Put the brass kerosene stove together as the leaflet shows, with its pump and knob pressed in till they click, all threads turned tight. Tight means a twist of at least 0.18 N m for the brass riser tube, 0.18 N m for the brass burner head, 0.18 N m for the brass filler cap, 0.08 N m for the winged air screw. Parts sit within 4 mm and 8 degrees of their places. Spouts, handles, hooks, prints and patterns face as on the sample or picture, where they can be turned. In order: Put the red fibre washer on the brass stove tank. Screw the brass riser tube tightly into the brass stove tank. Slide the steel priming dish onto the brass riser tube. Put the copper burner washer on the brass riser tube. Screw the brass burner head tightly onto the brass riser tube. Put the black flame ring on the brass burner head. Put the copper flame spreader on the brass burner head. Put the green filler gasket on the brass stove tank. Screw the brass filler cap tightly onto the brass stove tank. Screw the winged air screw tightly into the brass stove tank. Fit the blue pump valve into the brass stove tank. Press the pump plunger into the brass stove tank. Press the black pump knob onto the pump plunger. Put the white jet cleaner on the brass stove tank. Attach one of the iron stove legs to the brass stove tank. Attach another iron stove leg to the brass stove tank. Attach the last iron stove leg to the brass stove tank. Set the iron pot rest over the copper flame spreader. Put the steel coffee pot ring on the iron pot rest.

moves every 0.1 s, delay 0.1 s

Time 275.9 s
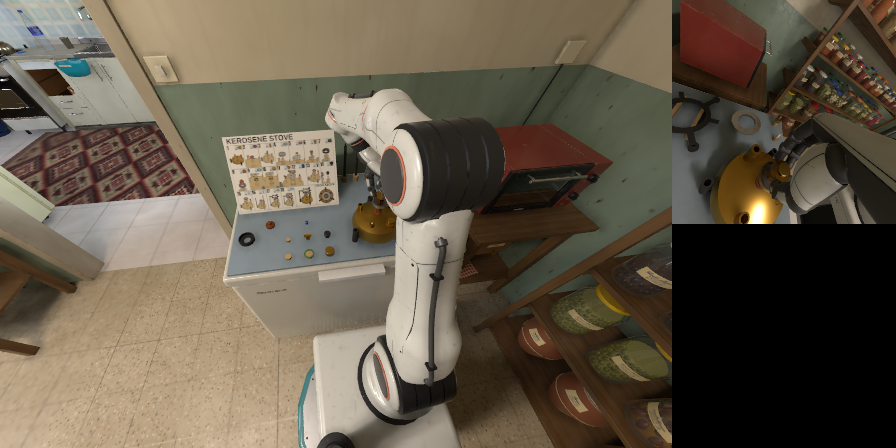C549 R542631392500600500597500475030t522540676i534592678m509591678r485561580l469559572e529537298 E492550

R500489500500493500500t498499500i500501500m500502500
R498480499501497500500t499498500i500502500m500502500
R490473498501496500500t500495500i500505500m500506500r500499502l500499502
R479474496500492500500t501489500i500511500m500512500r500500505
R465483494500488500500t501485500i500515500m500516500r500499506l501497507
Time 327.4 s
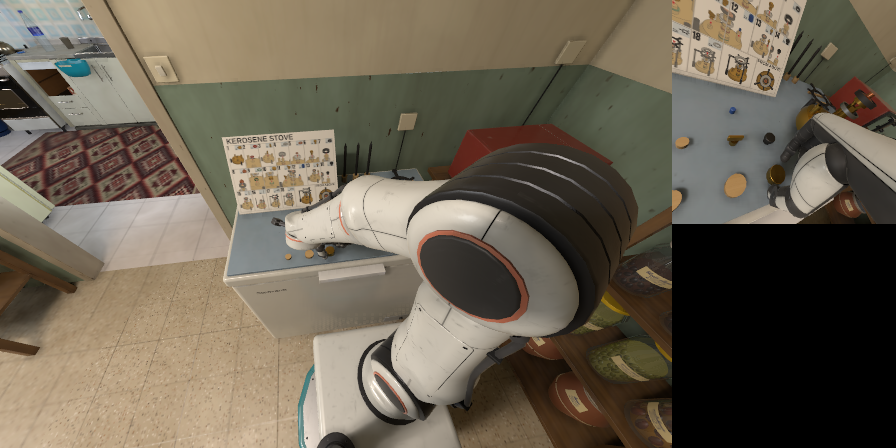C549 R497669362500600499553501585025t521534677i522599678m509562605r486557594l470555584e529531274 E492550

Rt500505500i500494500
Rt500505500i500494500
R501500499t500505500i500494500
Rt500501500i500493500
Rt500503499i500495499
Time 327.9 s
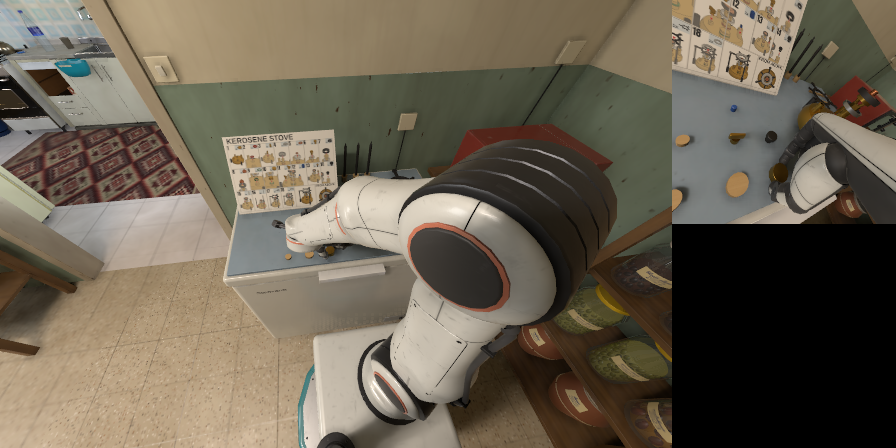C549 R497670362500600500553500585017t521539677i522593679m509562605r486557594l470555584e529531274 E492550

Rt500508498i501491497m500500497r500501497l500500498
Rt501514497i502487496m500499495r500500496l501500496
Rr500500496l501501496
Rt502515497i502487497m500500495r500500496l501501496
Rm500500495r500500496l501501496
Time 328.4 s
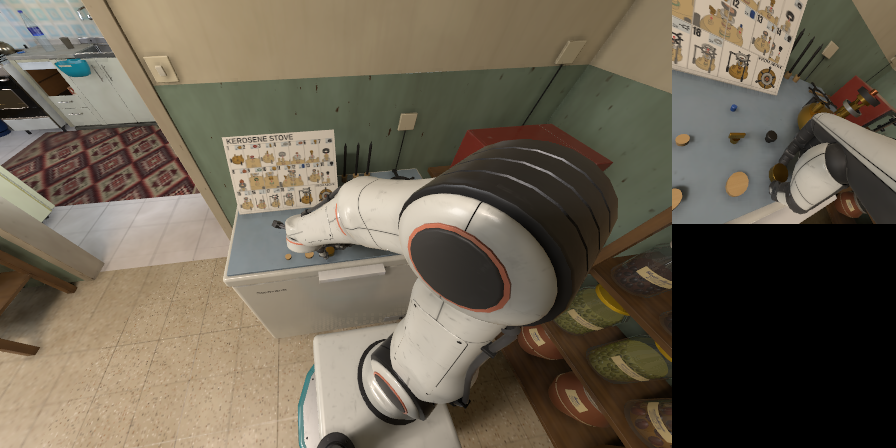C549 R497670362500600499553501585015t521540677i522590678m509561601r486557589l470556581e529531275 E492550

Rr500501496
Rt501513496m500500496r500501496l500501497
R501499500m500500496r500501496l500501497
R502491501
R505480502m500500496r500501496l500501497
